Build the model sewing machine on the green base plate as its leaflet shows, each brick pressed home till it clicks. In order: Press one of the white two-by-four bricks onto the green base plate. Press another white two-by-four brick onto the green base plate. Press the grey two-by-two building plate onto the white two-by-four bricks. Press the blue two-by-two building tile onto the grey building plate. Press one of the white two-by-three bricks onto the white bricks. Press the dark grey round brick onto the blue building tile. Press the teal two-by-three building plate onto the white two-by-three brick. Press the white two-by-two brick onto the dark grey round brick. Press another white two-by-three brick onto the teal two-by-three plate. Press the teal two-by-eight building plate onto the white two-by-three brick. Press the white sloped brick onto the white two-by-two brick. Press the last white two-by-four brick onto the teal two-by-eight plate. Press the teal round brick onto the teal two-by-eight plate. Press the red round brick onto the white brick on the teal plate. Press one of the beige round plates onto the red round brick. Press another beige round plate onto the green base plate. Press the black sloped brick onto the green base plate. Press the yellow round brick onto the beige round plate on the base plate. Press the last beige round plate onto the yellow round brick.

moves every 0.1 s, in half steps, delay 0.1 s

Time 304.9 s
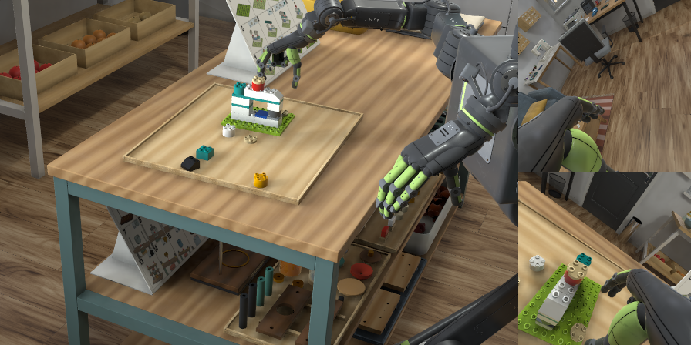C529 R518695740496599490408500540065t515507624i524587625m506587625r490540566l479539560e616658751 L565654516500600500598500520096t515512623i521394624m504394625r487393622l472396602e651636488

R462438446502512499500t500512500i500487500m500488500
R450474427501512497500t500507500i500497500m500497500r500500499l500500499
R444500417503512497500t500501500i500497500m500497500r501500500l501500500
R442512413504514499500t500501500i500498500m500498500
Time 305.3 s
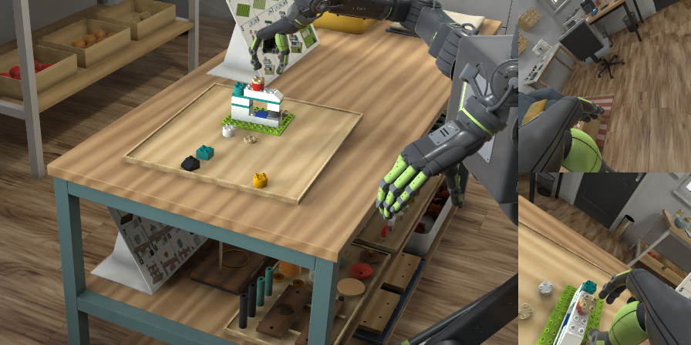C529 R509687728496600492412500547046t515517624i524578625m506578625r490540566l478539559e605654751 L565654516500600500598500520096t515512623i521394624m504394625r487393622l472396602e651636488

R442514413504514499500t501512498i499491499m500492498r500500498l500500499
R443514415504514499500t500502500i500498500m500498500r499500500l500500501
R443514415502514499500t500508499i500496499m500496499r499500499l500500499
R445514414502514499500t499495501i501503501m500502501r500500501l500500501e403476445
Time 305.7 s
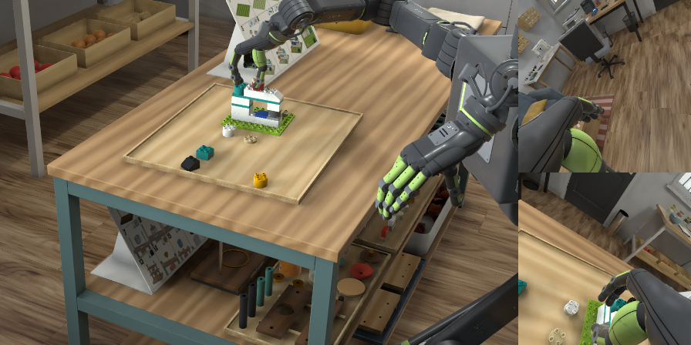C529 R497690709497600495417500556035t516523624i523573625m506573625r490540565l479539559e583649745 L565654516500600500598500520096t515512623i521394624m504394625r487393622l472396602e651636488

R446514416504514499500
R443512415504514499500
R443516415501514497500
R445514414501514497500
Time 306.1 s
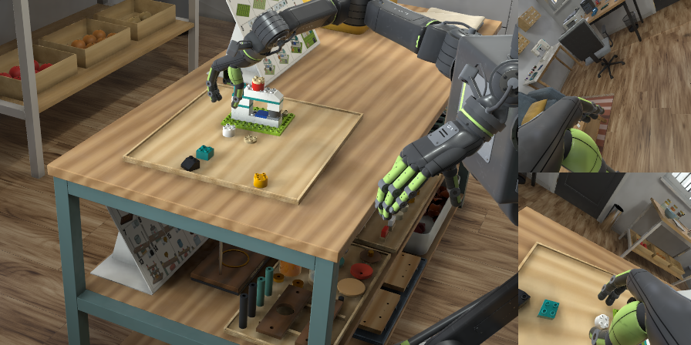C529 R482694688498600497425500566040t515519624i524575626m506575625r490540566l478539560e557644726 L565654515500600500598500520096t515512623i521394624m504394625r487393622l472396602e651636488

R446516416502512499500
R446520418502512499500
R453536430502510499500
R466558447502508499500
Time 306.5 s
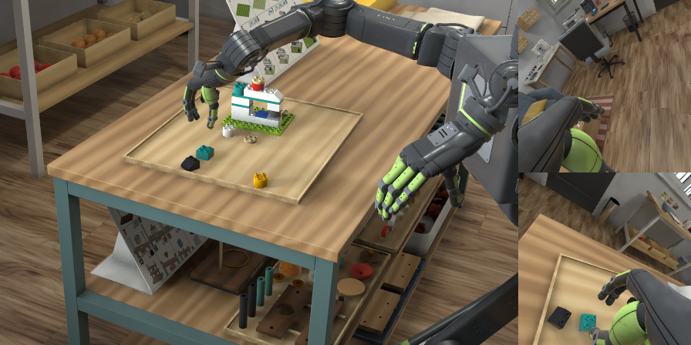C529 R471698671500600499431501572041t515519624i524575626m506575625r490540566l478539560e545645710 L565654515500600500598500520096t515512623i521394624m504394625r487393622l472396602e651636488

R479566469502506499500
R491560488501504502500
R500540500
R503518501
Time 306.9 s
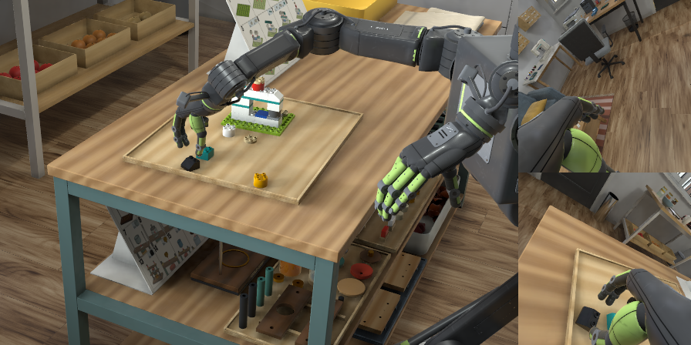C529 R467712665500600500434500575041t515519624i524575626m506575625r490540566l478539560e540651698 L565654515500600500598500520096t515512623i521394624m504394625r487393622l472396602e651636488

hold
hold
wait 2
R503496503
R504496505
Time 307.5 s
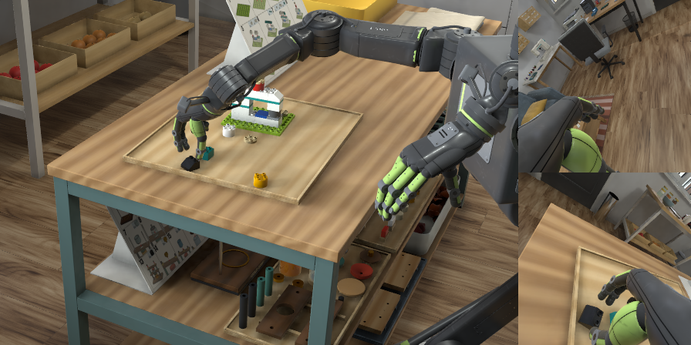C529 R467713665500600500434500575041t515519624i524575626m506575625r490540566l478539560e540652698 L565654515500600500598500520096t515512623i521394624m504394625r487393622l472396602e651636488

hold
hold
hold
R501506502500502500500
R503512501
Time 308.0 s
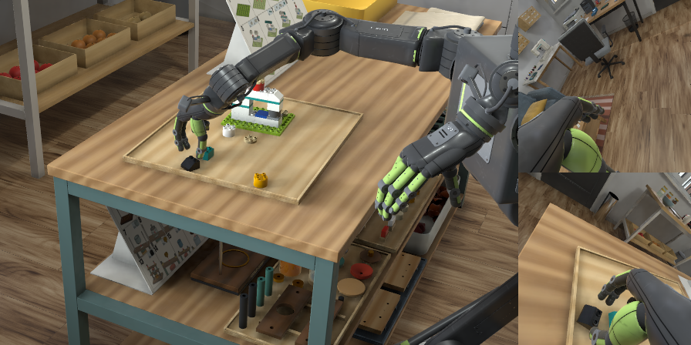C529 R468713666500600500434500575041t515519624i524575626m506575625r490540566l478539560e540652699 L565654515500600500598500520096t515512623i521394624m504394625r487393622l472396602e651636488

R503520501
R501524502
R501524502
R503518501
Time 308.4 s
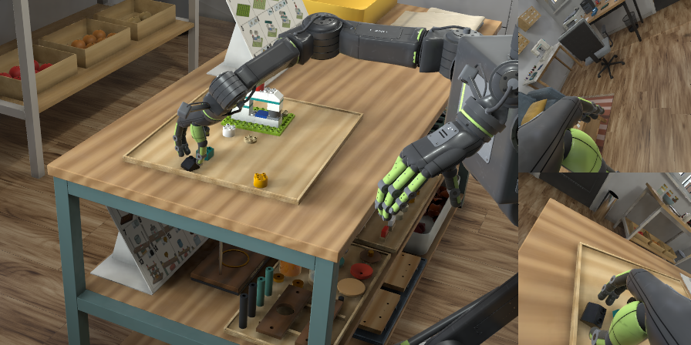C529 R468717666500600500435500576041t515519624i524575626m506575625r490540566l478539560e540654698 L565654515500600500598500520096t515512623i521394624m504394625r487393622l472396602e651636488

R503510501
hold
hold
Rt500505500i500494500m500495500
hold
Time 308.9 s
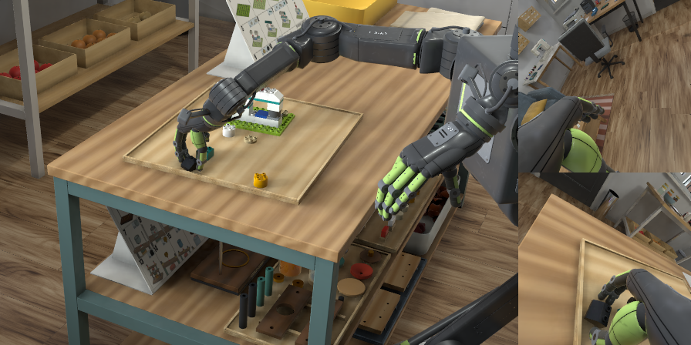C529 R468720666500600500435500576041t515519624i524575626m506575625r490540566l478539560e540656698 L565654515500600500598500520096t515512623i521394624m504394625r487393622l472396602e651636488

Rt500505500i500493499m500495500
Rt500504500i500493499m500495500
Rt500504500i500494500m500495500
Rt500499500i499500500m500498500
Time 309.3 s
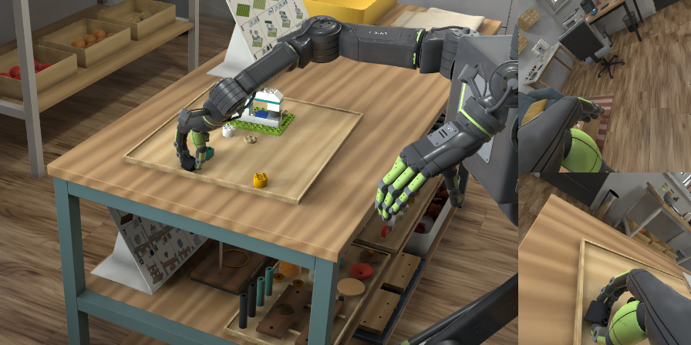C529 R468720666500600500435500576030t515524624i524568625m506569625r490540566l478539560e540656698 L565654515500600500598500520096t515512623i521394624m504394625r487393622l472396602e651636488

Rt501512497i499496498m500496498r500500499l500500499
Rt503524493i498491497m499491496r500500497l501500497
Rt504532488i498486495m499487494
R501496502t503530490i498485496r500500497l501501497
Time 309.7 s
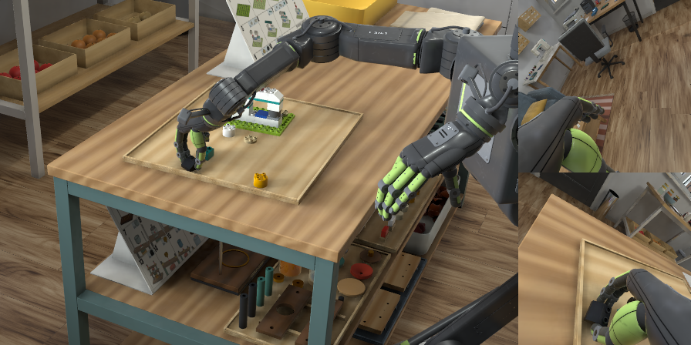C529 R468720666500600500435500576027t515525624i524567625m506567625r490540565l479539559e540656698 L565654515500600500598500520096t515512623i521394624m504394625r487393622l472396602e651636488

R503492501i498484495m500486494r500500497l501501497
R507478502500506500500
R516464502500512500500t503529489r500500497l500500498
R529464502498522501500
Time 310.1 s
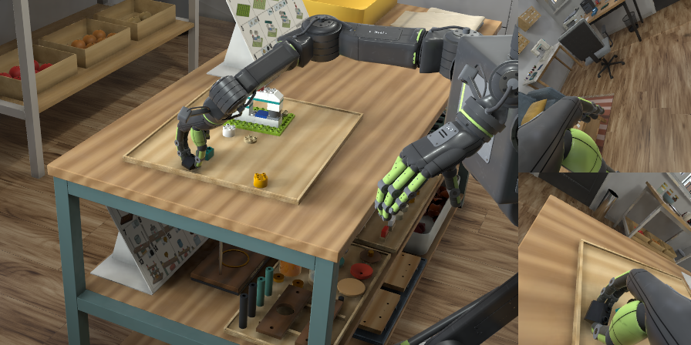C529 R469717666500600500437500578026t515526624i523567625m507567625r490540561l479540555e540654698 L565654515500600500598500520096t515512623i521394624m504394625r487393622l472396602e651636488

R541474501500530500500m499486495r500501497l500500498
R543486500500534500500
R540492499500536500500
R540496499499536498500t502529489r499501498l500501499
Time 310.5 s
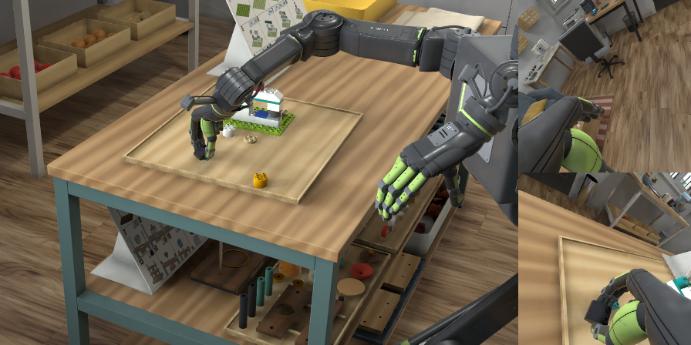C529 R477712666499600500456500590026t515526624i523567625m506567625r490541558l479540553e540652698 L565654515500600500598500520096t515512623i521394624m504394625r487393622l472396602e651636488

R539496500499534498500e494498491
R537496501500534500500e496488491 Le498500501
R537496501500536500500r500502499l500501499e495486487
R537498501499534498500e498482490
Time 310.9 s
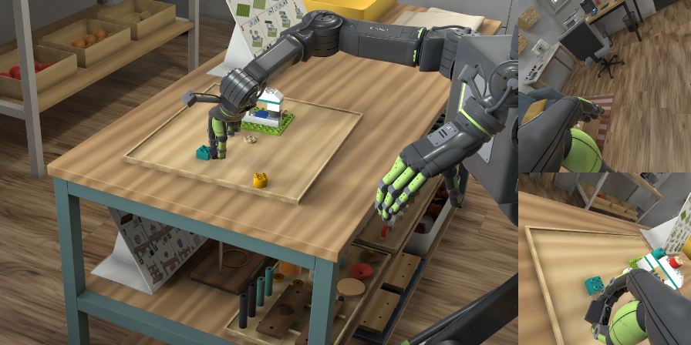C529 R484712665499600500479500598026t515526624i523567625m506567625r490542557l478541552e539651697 L565654515500600500598500520096t515512623i521394624m504394625r487393622l472396602e651636488

R535498501499534498500e499480492
R535498501501534497500e498486490
R533496502500536500500e500484494
R533498502500536500500e500482494
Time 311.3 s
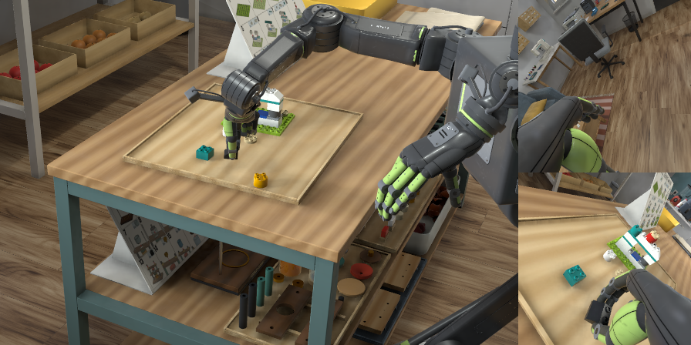C529 R492712665500600500505500600026t515526624i523567625m506567625r490543556l478542551e539648695 L565654515500600500598500520096t515512623i521394624m504394625r487393622l472396602e651636488

R535496501499534498500e500482496
R537496501499534498500e501482497
R537498503500534500500e503484501
R537498503500534500500e503482503
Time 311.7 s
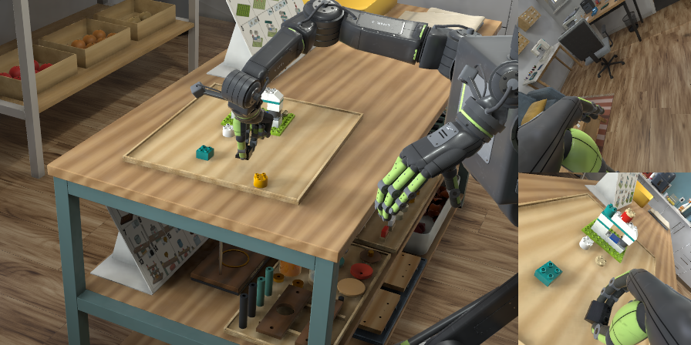C529 R500711665500600500535500594026t515526624i523567625m506567625r490543556l478542551e539643694 L565654515500600500598500520096t515512623i521394624m504394625r487393622l472396602e651636488

R539498502499536498500e504484505
R539498500499536498500e504484505
R541502501499534498500e506484509
R544504502500532500500e506492515
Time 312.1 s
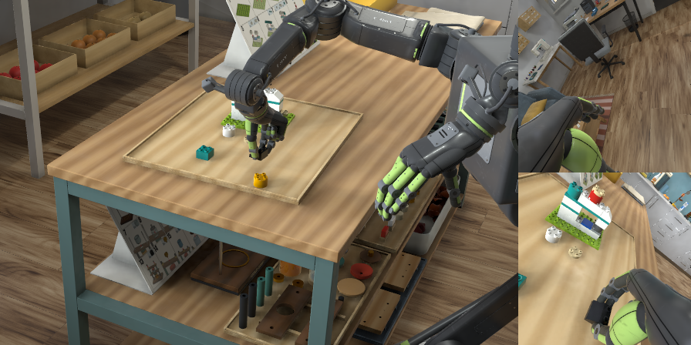C529 R508711664500600500556500583026t515526624i523567625m506567625r490543556l478542551e540640695 L565654515500600500598500520096t515512623i521394624m504394625r487393622l472396602e651636488

R544510502500530500500e505504519
R533520502499522498500e503510514
R520528501497514499500
R509520501
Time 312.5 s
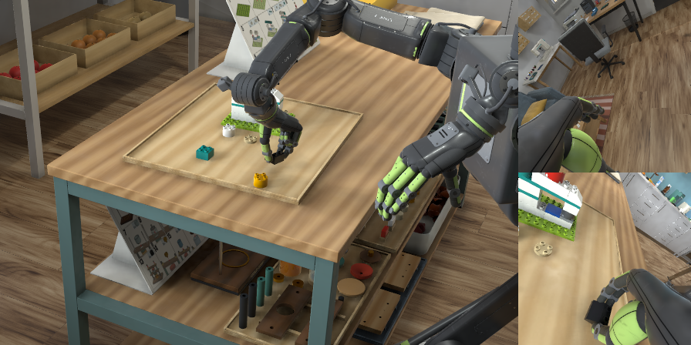C529 R516714664500600501573499569026t515526624i523567625m506567625r490543556l478542551e541640698 L565654515500600500598500520096t515512623i521394624m504394625r487393622l472396602e651636488

hold
R501498502500500500500
hold
R501500502
R501506502
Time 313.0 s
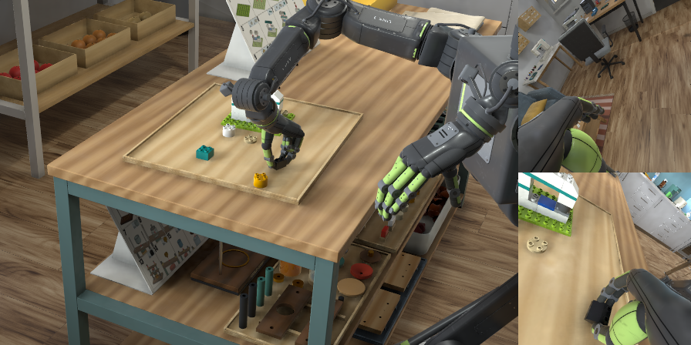C529 R517717664501600500575500566026t515526624i523567625m506567625r490543556l478542551e541641699 L565654515500600500598500520096t515512623i521394624m504394625r487393622l472396602e651636488

R501514502
R503514501t502529490i499484495m499485494
R503510501
hold
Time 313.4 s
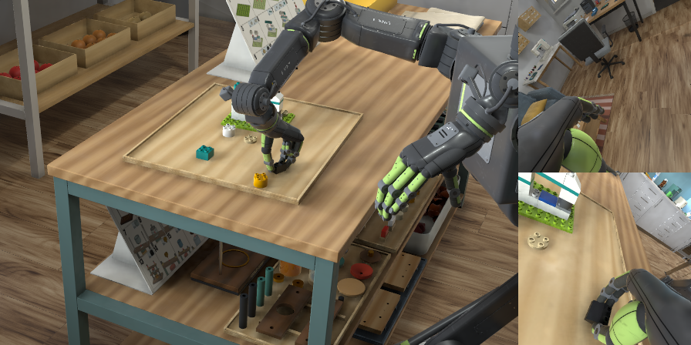C529 R517720664501600500575500566026t514526624i524567625m506567625r490543556l478542551e540643698 L565654515500600500598500520096t515512623i521394624m504394625r487393622l472396602e651636488

hold
hold
Rt501515496i499493498m500492497
R501496502t501500500i500501500m500499500
Rt500498500i500502500m500502500
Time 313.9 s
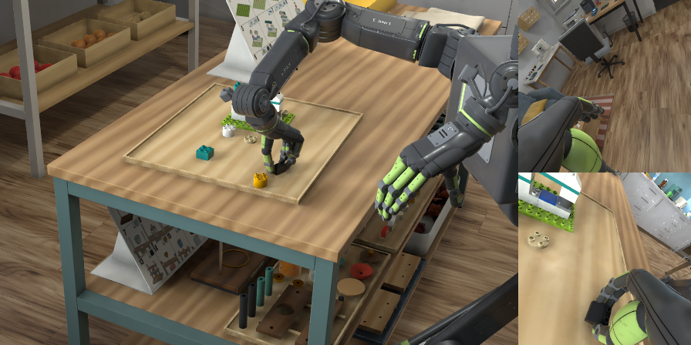C529 R517720664501600500575500566026t514526624i524566625m506567625r490543556l478542551e540643698 L565654515500600500598500520096t515512623i521394624m504394625r487393622l472396602e651636488

R501496502t500497500i500504500m500504500
Rt500493500i500508500m500508500r500499502l500499501
Rt501494500m500507500r500497504l501497503
Rt501496500i500504500m500503500r500499505l501498505
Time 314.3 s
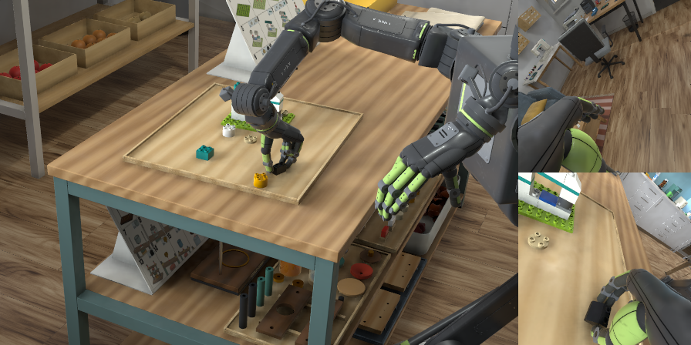C529 R517720664500600500575500566035t514522624i524571625m506572625r490543556l478541551e540643698 L565654515500600500598500520096t515512623i521394624m504394625r487393622l472396602e651636488

R501494502t501500500r500499503
R501474502500498500500r500500502l500500502
R503456501500494500500r500500502l500500502
R503464501500482500500r500500502
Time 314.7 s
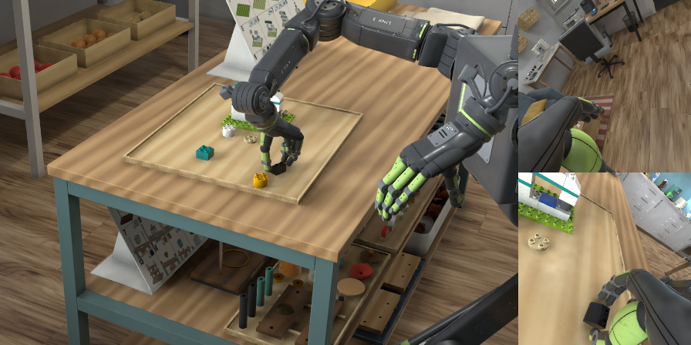C529 R517716664500600500574500567042t515518624i524575625m506575625r490541561l478539556e541640699 L565654515500600500598500520096t515512623i521394624m504394625r487393622l472396602e651636488

R501482502500470500500r500500502
R501492502500464500500r500500502l500500502
R503492501500462500500r500500502
R503492501500464500500r500500502
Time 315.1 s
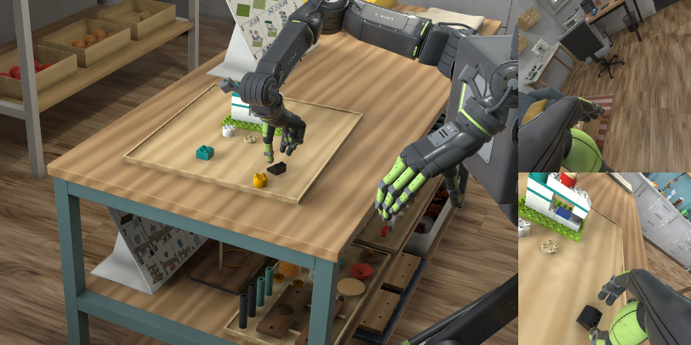C529 R517712664501600500560500580041t515519624i524575625m506575625r490541563l478539558e541638699 L565654515500600500598500520096t515512623i521394624m504394625r487393622l472396602e651636488

R501492502500464500500l501500501
R501494502500464500500r500499501
R501494502500464500500
R501492502500464500500e505482502
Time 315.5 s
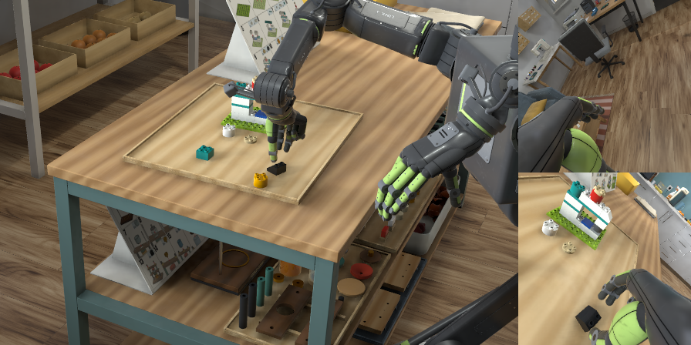C529 R517711664501600500535500594041t515519624i524575625m506575625r490541565l479539559e542636700 L565654515500600500598500520096t515512623i521394624m504394625r487393622l472396602e651636488

R501492502500464500500
R503494501500466500500
R503494501498466501500
R501494502498464501500
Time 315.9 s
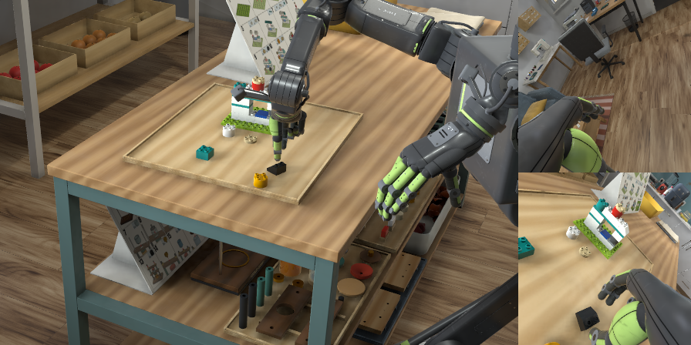C529 R517710664501600501508499600041t515519624i524575625m506575625r490540566l479539559e543633701 L565654515500600500598500520096t515512623i521394624m504394625r487393622l472396602e651636488

R501494502500464500500
R501494502500464500500
R501494502500464500500
R503494503501464502500
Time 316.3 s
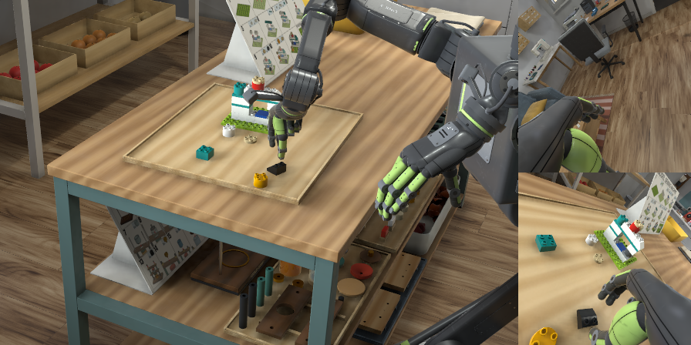C529 R517709664501600500480500598041t515519624i524575625m506575625r490540566l479539559e545632704 L565654515500600500598500520096t515512623i521394624m504394625r487393622l472396602e651636488

R503494501501464502500
R501494502500466500500
R501494502500464500500
R501494502498464501500
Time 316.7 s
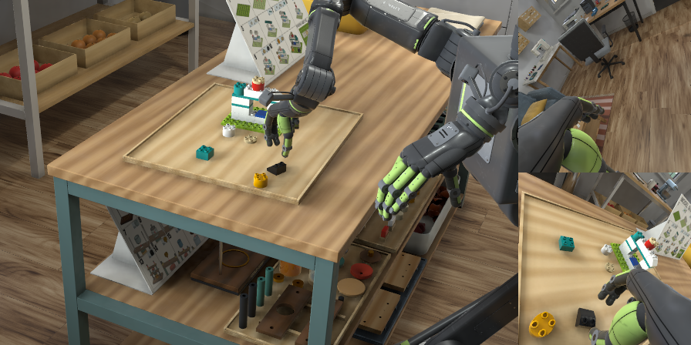C529 R517708664500600501451499587041t515519624i524575625m506575625r490540566l479539559e548630709 L565654515500600500598500520096t515512623i521394624m504394625r487393622l472396602e651636488

R501494502498464501500
R503494501500464500500
R503494501500464500500
R501494502500464500500
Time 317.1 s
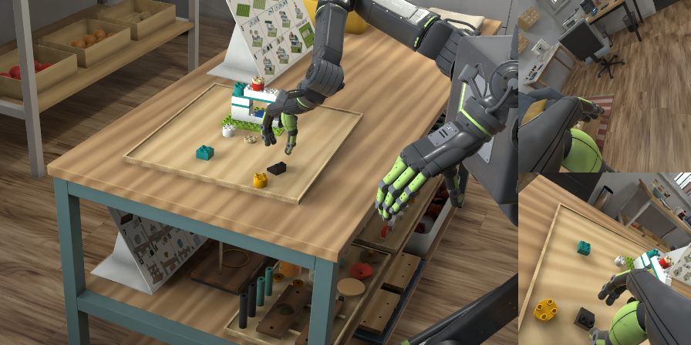C529 R517707664500600500431500573041t515519624i524575625m506575625r490540566l479539559e551630714 L565654515500600500598500520096t515512623i521394624m504394625r487393622l472396602e651636488

R501496502500464500500e522518539
R501498502500466500500
R501500502500464500500
R500502500498464501500
